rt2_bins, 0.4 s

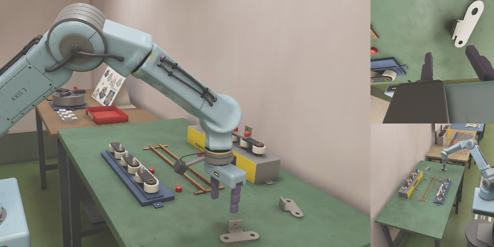R 576 -272 76, 5 1 -100, 4 -100 -1, 59. Base. Camera 132 -848 454, 50 82 -28, 86 -50 5

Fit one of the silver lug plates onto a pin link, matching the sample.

0 142 101 119 128 136 78 44 128 128 128
